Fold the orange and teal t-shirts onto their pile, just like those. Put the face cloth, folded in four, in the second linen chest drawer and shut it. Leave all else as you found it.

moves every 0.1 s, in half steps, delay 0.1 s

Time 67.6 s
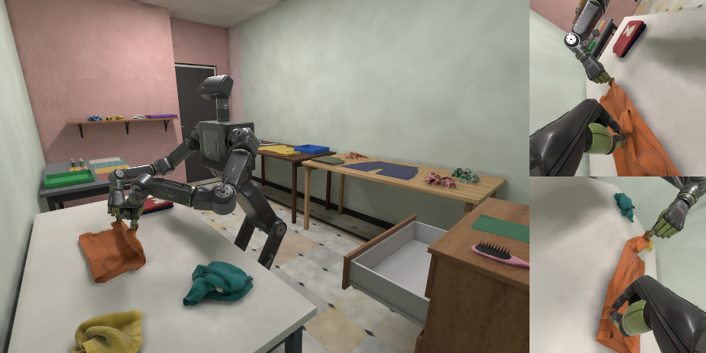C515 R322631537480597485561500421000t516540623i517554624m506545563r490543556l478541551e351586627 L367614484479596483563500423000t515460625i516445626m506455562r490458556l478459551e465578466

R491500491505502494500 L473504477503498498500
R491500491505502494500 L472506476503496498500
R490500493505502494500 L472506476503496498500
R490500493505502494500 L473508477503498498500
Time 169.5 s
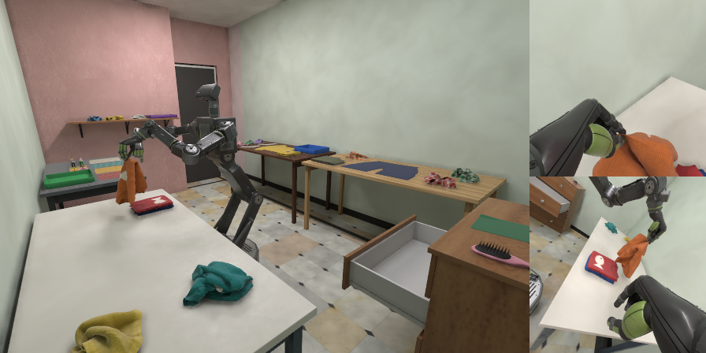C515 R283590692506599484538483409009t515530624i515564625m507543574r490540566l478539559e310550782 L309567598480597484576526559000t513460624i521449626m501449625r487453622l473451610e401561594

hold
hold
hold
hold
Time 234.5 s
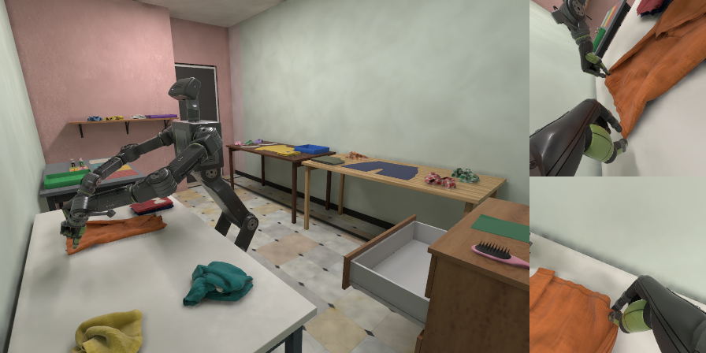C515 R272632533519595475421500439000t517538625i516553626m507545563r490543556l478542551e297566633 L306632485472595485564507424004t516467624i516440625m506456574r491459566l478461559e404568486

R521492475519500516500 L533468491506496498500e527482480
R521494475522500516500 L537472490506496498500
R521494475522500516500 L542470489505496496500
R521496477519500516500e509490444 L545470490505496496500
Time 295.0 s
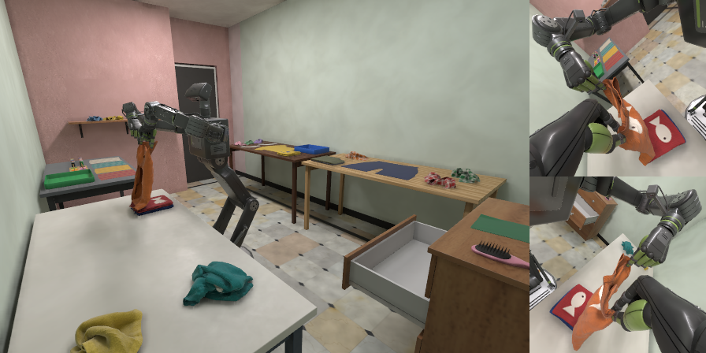C515 R316548628495600495568500426000t510542624i517550625m506545563r490543556l478542551e291528716 L344549599494600495568500427000t515459625i516444627m506455563r490457556l478458551e425521547

R463442470493496508500 L466440473493498508500
R465444469493498508500 L467442472493498508500
R466446470493498508500e508468467 L468446474493496508500
R469448471493498508500 L471448474493496508500
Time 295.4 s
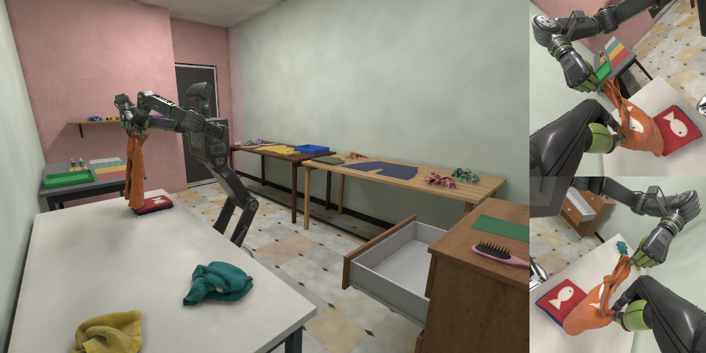C515 R308536621490599490570500428000t510542624i517550625m506545563r490543556l478542551e292522709 L336537592489599490570500428000t515459625i516444627m506455563r490457556l478458551e421516550

R470452472493498508500 L475452476492496506500
R474458474493498508500 L478458477492498506500
R476464478491496509500 L479464478493498508500
R481468477491496509500t510539478 L483468480491496509500
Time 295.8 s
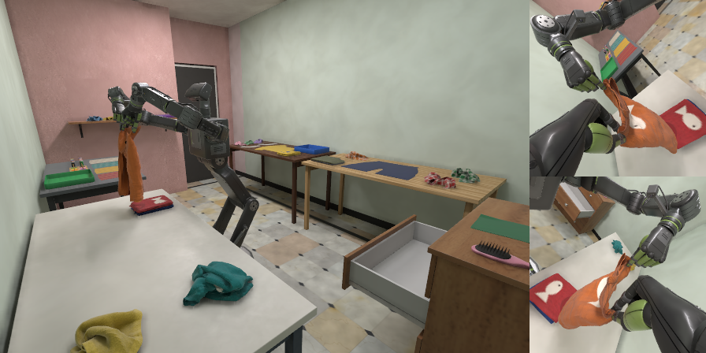C515 R301528615486598486571500429000t510542624i517550625m506545563r490543556l478542551e294517702 L331528587486598485571500430000t515459625i516444627m506455563r490457556l478458551e417511552

R483470477491498509500 L486470481491496509500
R489474478491498509500 L491474481491498509500
R490478480491498509500 L493478483491498509500e501488504
R490480480493498508500 L493480483493498508500e501488504
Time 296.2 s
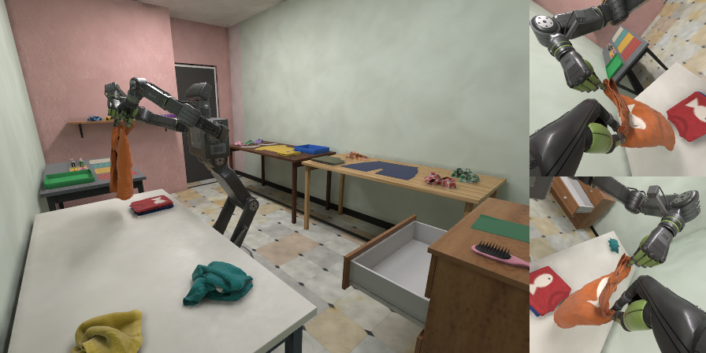C515 R297522609480596479573500432000t510542624i517550625m506545563r490543556l478542551e295514697 L327522581480596479573500431000t515459625i516444627m506455563r490457556l478458551e416509553

R493482483495498506500 L494484485494498505500
R497490490 L499492491
hold
R502498503498500501500
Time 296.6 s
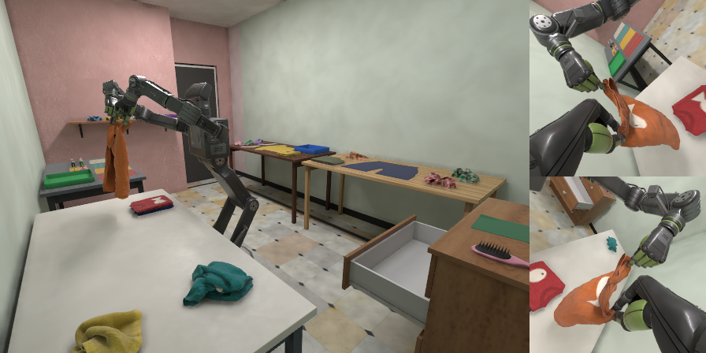C515 R295519606477594476574501432000t510542624i517550625m506545563r490543556l478542551e297512694 L325519578477594475574500432000t515459625i516444627m506455563r490457556l478458551e416507554

hold
hold
hold
hold
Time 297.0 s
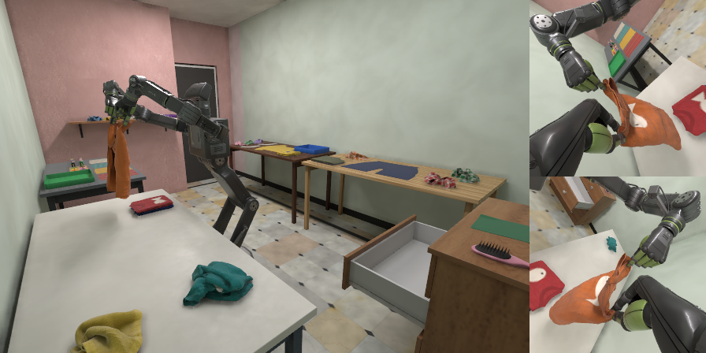C515 R295519606477594475574500432000t510542624i517550625m506545563r490543556l478542551e297512694 L325519578477594475574500432000t515459625i516444627m506455563r490457556l478458551e416507554

hold
hold
B500501500
B502506500
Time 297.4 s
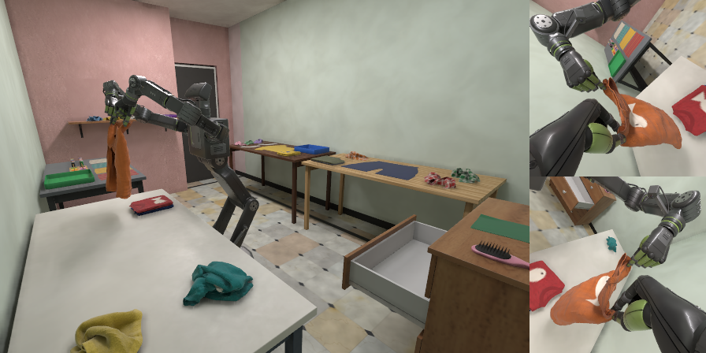C515 R295519606477594475574500432000t510542624i517550625m506545563r490543556l478542551e297512694 L325519578477594475574500432000t515459625i516444627m506455563r490457556l478458551e416507554

B504515500
B507525500
L507500490501500502500 B510535500
B513543501
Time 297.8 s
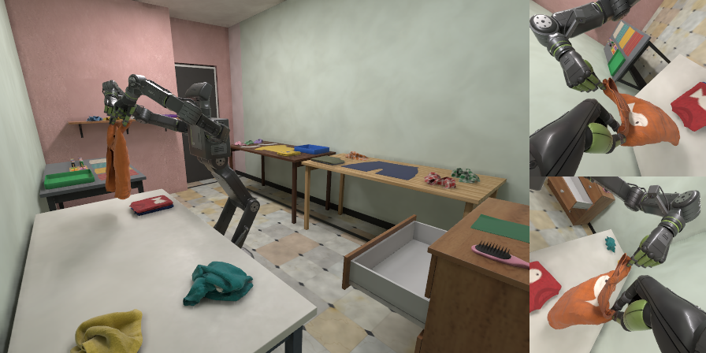C515 R297519600477594475574500432000t510542624i517550625m506545563r490543556l478542551e299512688 L328519572478594474574499432000t515459625i516444627m506455563r490457556l478458551e418507548

B515549501
B516554501
L500496507 B517558501
B518560501
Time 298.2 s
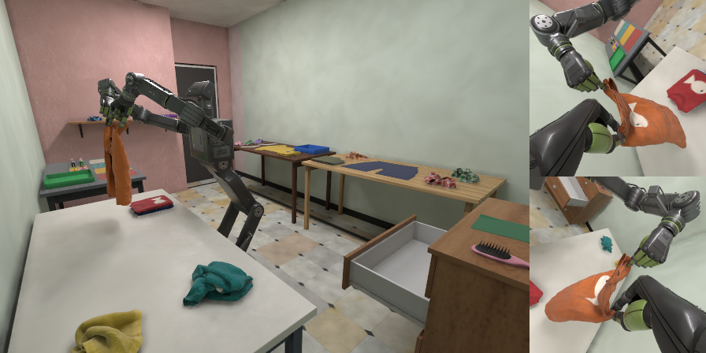C515 R306519577477594475574500433000t510542624i517550625m506545563r490543556l478542551e306512668 L336519549477594475574500433000t515459625i516444627m506455563r490457556l478458551e426507528

B518560501
B518559500
B517557500
B515552501
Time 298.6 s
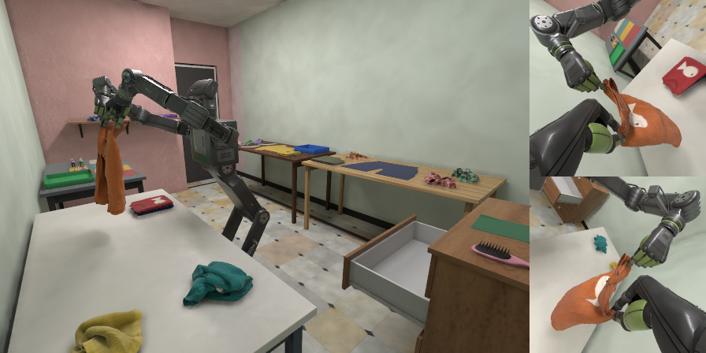C515 R316519551477594475574501433000t510542624i517550625m506545563r490543556l478542551e316512642 L346519523477594475574500433000t515459625i516444627m506455563r490457556l478458551e436507502

B514546501
B512539501
B509531500
B507523500
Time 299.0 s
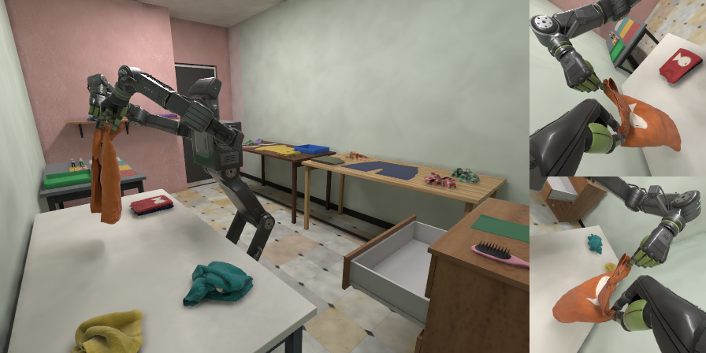C515 R323519531477594475574501433000t510542624i517550625m506545563r490543556l478542551e323512623 L354519504477594475574500433000t515459625i516444627m506455563r490457556l478458551e444507483

B504513500
hold
hold
hold
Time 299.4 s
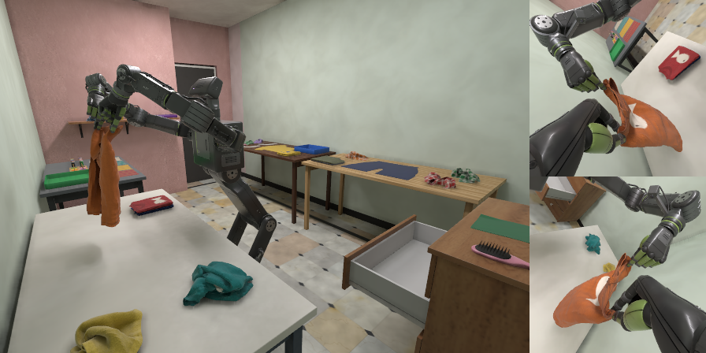C515 R325519527477594475574501433000t510542624i517550625m506545563r490543556l478542551e325512616 L356519500477594475574500433000t515459625i516444627m506455563r490457556l478458551e446507476

hold
hold
hold
hold
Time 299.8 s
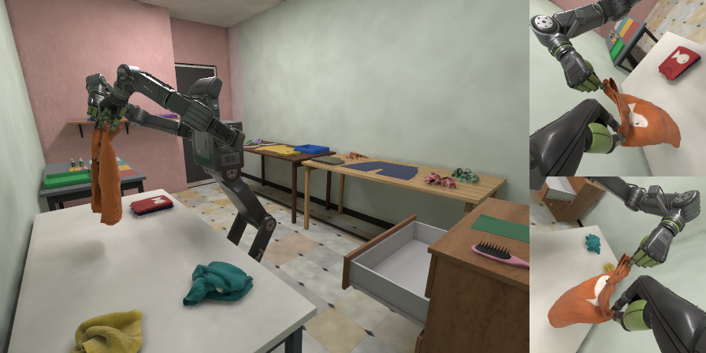C515 R325519528477594475574500433000t510542624i517550625m506545563r490543556l478542551e326512616 L355519501477594475574500433000t515459625i516444627m506455563r490457556l478458551e446507476

hold
hold
hold
hold
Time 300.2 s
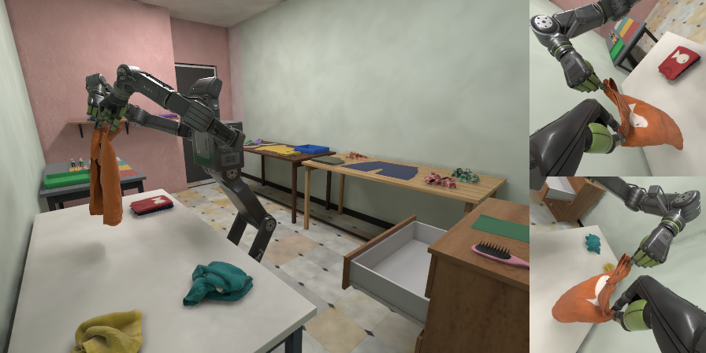C515 R325519528477594475574500433000t510542624i517550625m506545563r490543556l478542551e326512616 L355519500477594475574500433000t515459625i516444627m506455563r490457556l478458551e446507476

hold
hold
hold
hold
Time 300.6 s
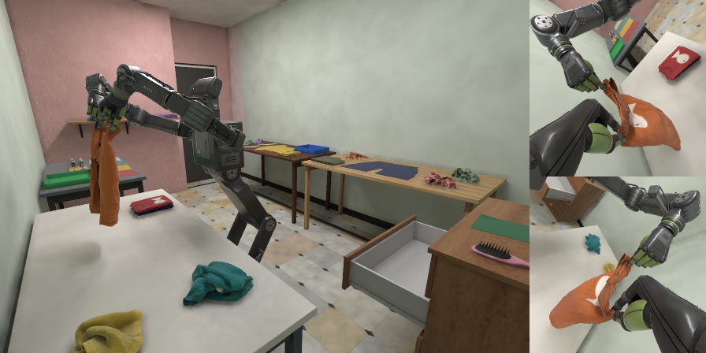C515 R325519528477594475574500433000t510542624i517550625m506545563r490543556l478542551e326512616 L355519500477594475574500433000t515459625i516444627m506455563r490457556l478458551e446507476

hold
hold
hold
hold
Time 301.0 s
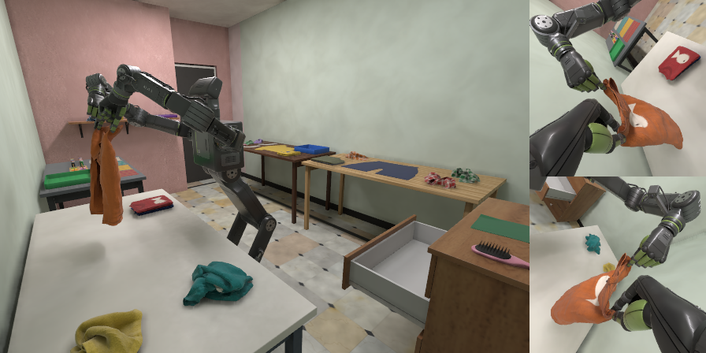C515 R325519528477594475574500433000t510542624i517550625m506545563r490543556l478542551e326512616 L355519500477594475574500433000t515459625i516444627m506455563r490457556l478458551e446507476

hold
hold
hold
hold
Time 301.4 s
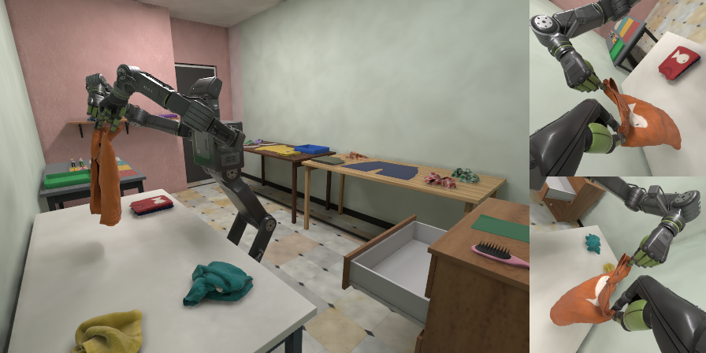C515 R325519528477594475574500433000t510542624i517550625m506545563r490543556l478542551e326512616 L355519500477594475574500433000t515459625i516444627m506455563r490457556l478458551e446507476

hold
hold
hold
hold
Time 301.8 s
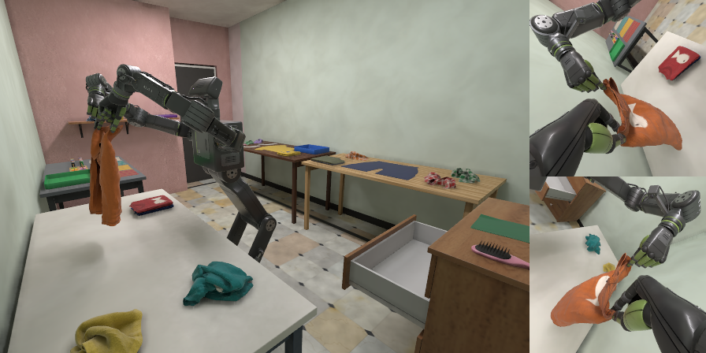C515 R325519528477594475574500433000t510542624i517550625m506545563r490543556l478542551e326512616 L355519500477594475574500433000t515459625i516444627m506455563r490457556l478458551e446507476

hold
hold
hold
hold
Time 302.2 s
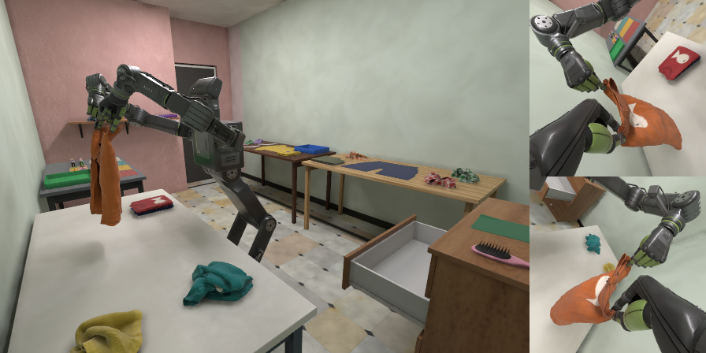C515 R325519528477594475574500433000t510542624i517550625m506545563r490543556l478542551e326512616 L355519500477594475574500433000t515459625i516444627m506455563r490457556l478458551e446507476

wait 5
R488504484497498502500 L490504490497496502500
R471510464494494505500 L480510475494494505500
R463516456490492507500 L473514470490492507500
R463516456490492507500 L473514470490492507500
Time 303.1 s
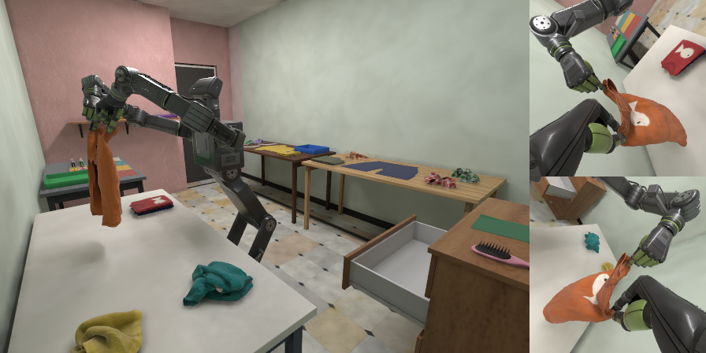C515 R322520524476593472576500435000t510542624i517550625m506545563r490543556l478542551e326513612 L353520498476593472576500435000t515459625i516444627m506455563r490457556l478458551e445508476

R464516457489490508500 L474516472489490508500
R464518462489490508500 L476518473489490508500
R466520463487490509500 L478520477487490509500
R468522466487490509500 L477520479487490509500
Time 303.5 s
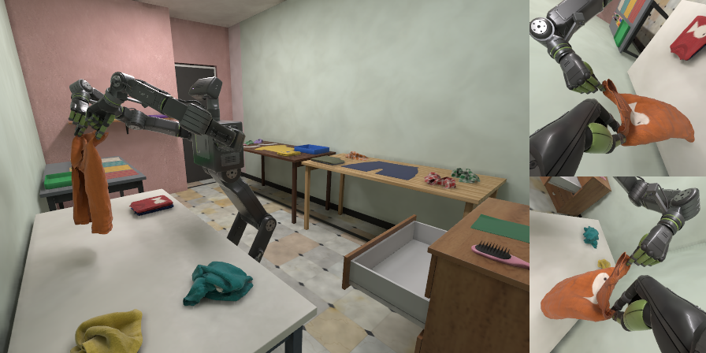C515 R312525512473589462581499441000t510543624i517550625m506545563r490543556l478542551e329515604 L346525490473589462581499441000t515459625i516444627m506455563r490457556l478458551e444509476

R472526471487490509500 L480524483487488509500e499504498
R476528478485490511500 L483526487487488509500e502502499
R484530485485488511500 L490528493485488511500
R491532494487490509500i508464476 L494530499487488509500
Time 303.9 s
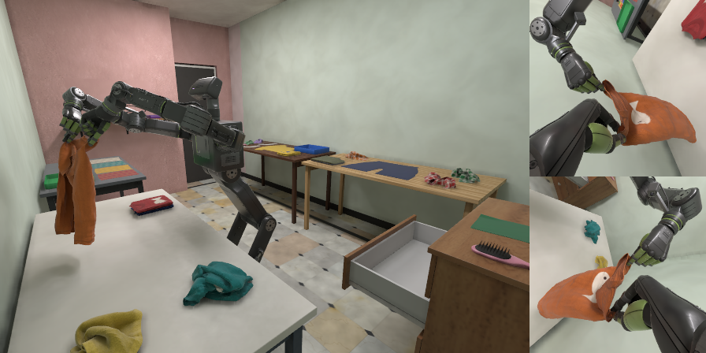C515 R306530506471583453585499447000t508543623i518549625m506545563r490543556l478542551e330518599 L342530485471583453585499447000t515459625i516444627m506455563r490457556l478458551e444510475

R499532506t511525485i504483487 L499532506
R505534514498502501500t511521488i503488491m500499500e482524526 L504534512498502501500
R512536523503504498500 L510536520503506498500
R516542533505506496500 L514540527505506496500
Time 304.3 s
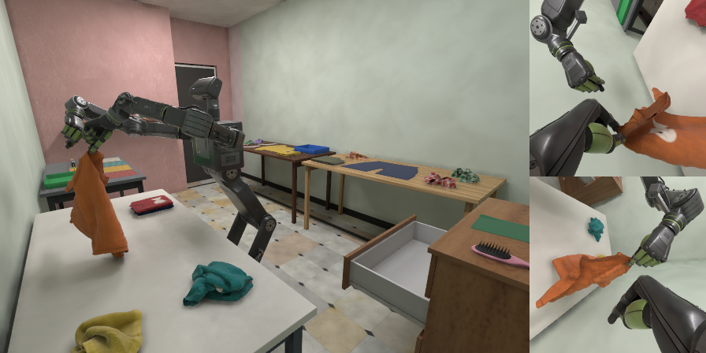C515 R306538506470580448587500450000t508558617i521529615m506547562r490543556l478542551e327525603 L341538486470580448587500450000t515459625i516444627m506455563r490457556l478458551e446513474

R523544542505506496500t507489506i497518509m500497504r500499503l501499503 L519544536503506498500
R527544550503506498500m500496506r500498505l501498504 L521546542503506498500
R530546555503506498500t506487507i496519509m500497507r500498506l501498505 L526546546505506496500
R533548555505506496500t509520489i504485490m500499501r499500500l501500500 L527546547505506496500
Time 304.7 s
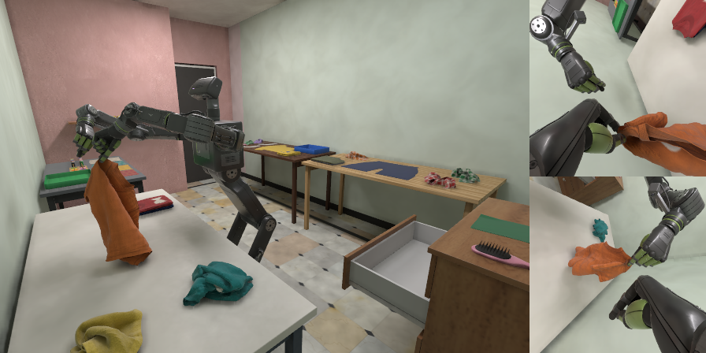C515 R310548515469582452584500446000t509551621i519538620m506544566r490542560l479540554e322532615 L345548494470582451584499446000t515459625i516444627m506455563r490457556l478458551e448517473

R535548554505504496500t508515493i503490494m500500497r500501497l500501498e490524561 L527546544504506499500e509514496
R535548551505504496500t507506498i501499499m500500497r500501497 L529548543506506498500
R537548547505506496500t506495503i500511505m500500497r500501497l500500498 L531548539505506496500
R539548543503508498500t506493503i500512505l500501498 L530548535503508498500
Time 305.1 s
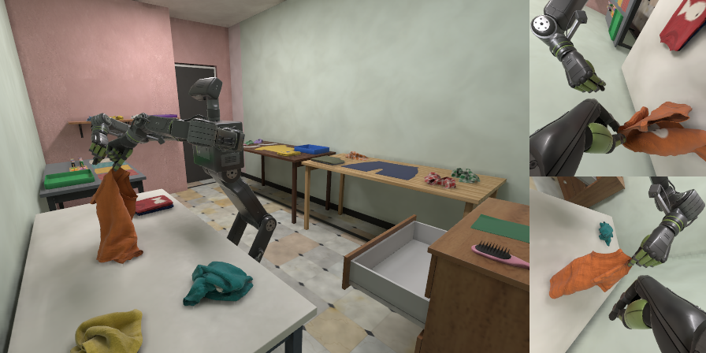C515 R318559527469584456582500443000t509553620i520536619m506545565r490542558l478541553e319538629 L351559503469584456582500443000t515459625i516444627m506455563r490457556l478458551e450520471

R538548542503510498500t504494502i499510504m500499499r500500499l500501499 L530548530503510498500
R538548539503510498500m500499502r500499502l500500501 L531548529503510498500
R540548540503510498500i500506503m500499503r500499503l501499502 L532548531502512496500
R541548539502510496500t504496502i501506503l501499502 L533548528502512496500
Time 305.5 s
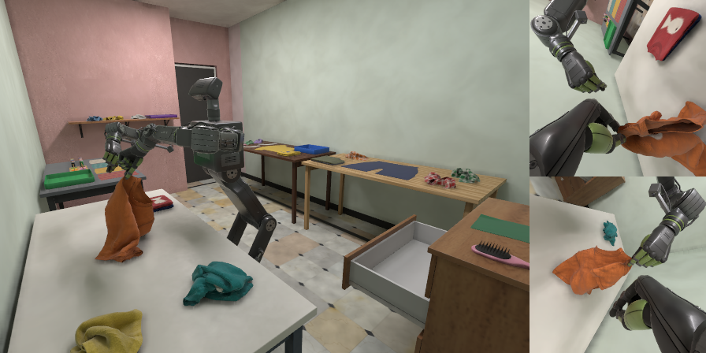C515 R326570535467585460577500437000t509550621i519542621m506545565r490542558l478541552e320543640 L358570510468586460578500437000t515459625i516444627m506455563r490457556l478458551e453526470

R541546539502510496500m500499502r500500502l501499502e506508542 L532546526503510498500
R540544538503510498500t503496502 L530544528503510498500
R539540536502510499500i501506502m500500502 L529542526502510499500
R540542535502510499500 L530542525502510499500
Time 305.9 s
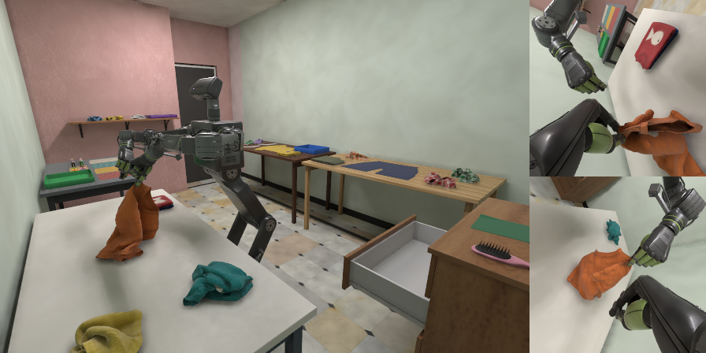C515 R334580544466587464572500431000t509550621i520543622m506544567r490542560l479540555e321545649 L364580516466587464572499431000t515459625i516444627m506455563r490457556l478458551e456531469

R539542533503508498500 L529540523503508498500e509516499
R537538530503508498500t502496501 L528538522503508498500
R534534527502508499500i501505502 L524534519502508499500
R533534525502506499500 L523534518502506499500
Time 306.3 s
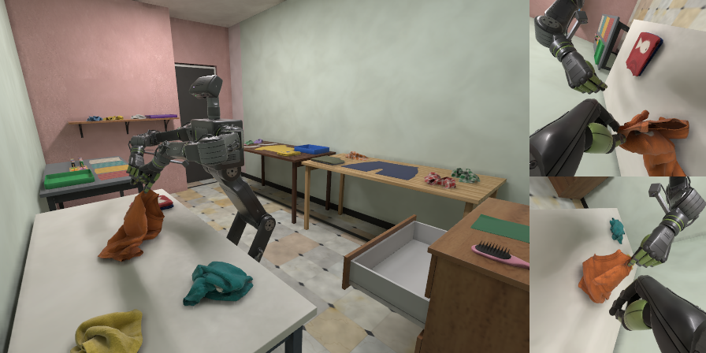C515 R342589551465588468568500426000t509549621i520544622m506544568r490542560l479540555e323547655 L370589521465588468568500426000t515459625i516444627m506455563r490457556l478458551e458535468

R522516516i501504502 L515516511500504500500
R508504507
L503498500
hold
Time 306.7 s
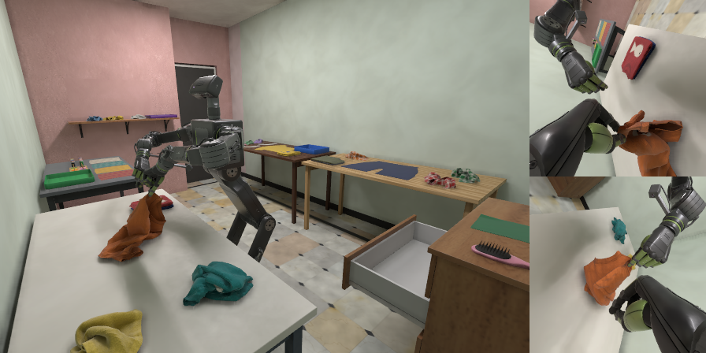C515 R345592554465588469566500425000t509548621i521547624m506544568r490542560l479540555e324549658 L372592523465588469566500425000t515459625i516444627m506455563r490457556l478458551e459538468

hold
L501498502
hold
R503498500 L503498500
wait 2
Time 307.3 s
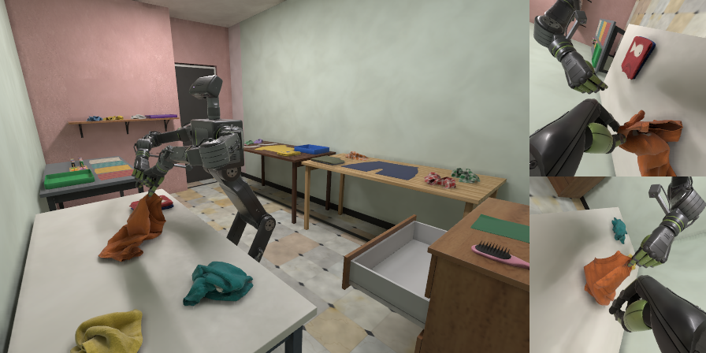C515 R345593553465588469566500425000t509548621i521547624m506544568r490542560l479540555e324549658 L372593523465588469566500425000t515459625i516444627m506455563r490457556l478458551e459538468

hold
hold
hold
hold
hold
hold
hold
hold
hold
hold
hold
hold
hold
hold
hold
Rt502498501
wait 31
Ri500501501
hold
hold
hold
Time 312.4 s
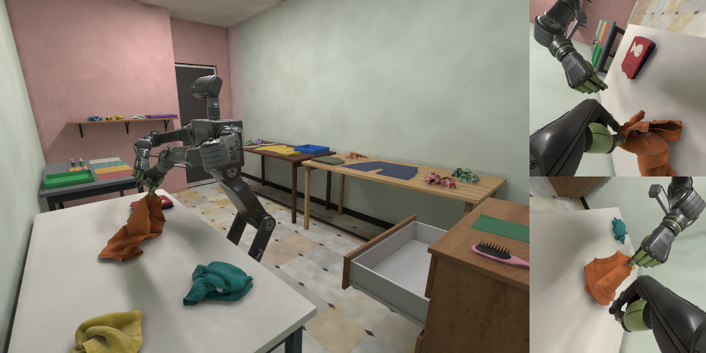C515 R345593553465588469566500425000t509547622i521546624m506544568r490542560l479540555e324549657 L372593523465588469566500425000t515459625i516444627m506455563r490457556l478458551e460538468

hold
Rt502498501i500503500r500500501l500500501
Rm500500501r500499501
Ri500502501
hold
Rm500500499r500500499
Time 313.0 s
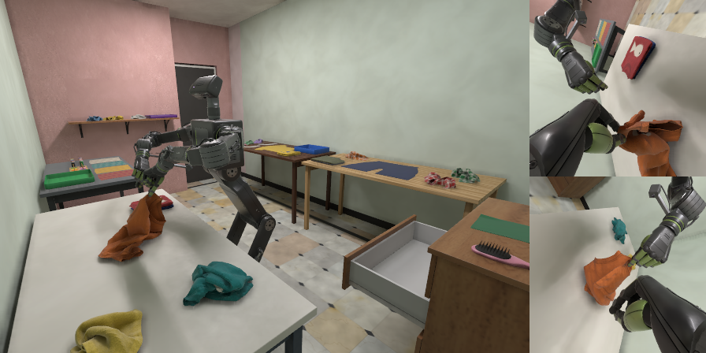C515 R345593553465588469566500425000t509547622i521547624m506544569r490541561l479540556e324549657 L372593523465588469566500425000t515459625i516444627m506455563r490457556l478458551e460538468

Rl500500499
Rt502497502i500503501m500499500r500500501l501500500
Rt502496502i500504501m500499502r500500502l501500501
Rm500500503r500500503l500500502
Rt502495501i500505501m500500503r500500503l500499503
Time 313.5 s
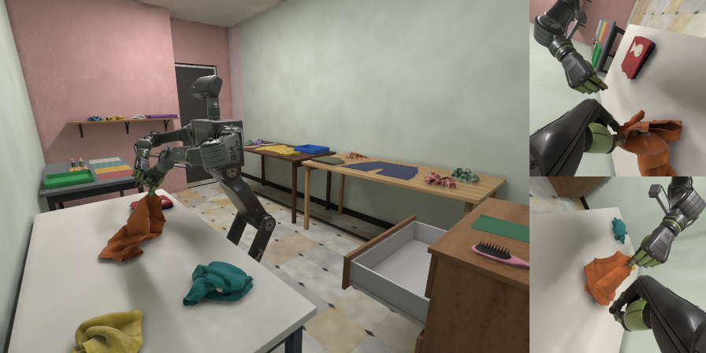C515 R345593553465588469566500425000t509546623i521547625m506543570r490541562l479540556e324549657 L372593523465588469566500425000t515459625i516444627m506455563r490457556l478458551e460538468

Rm500500503
Rr500500502
Rt502499501i500504501m500500502l500500501
Ri501504501m500500501
hold
Rt502498501i500506502
